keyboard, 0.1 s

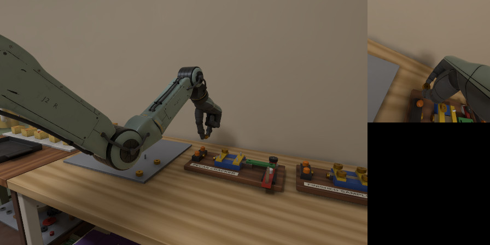R 91 262 858, 0 100 0, 67 0 74, 8, tips 20 37 148, 21 74 150, 8 54 76, -13 51 67. Base. Camera 362, 0 24 97, 100 0 0

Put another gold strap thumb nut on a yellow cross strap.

> d18 s16 x8
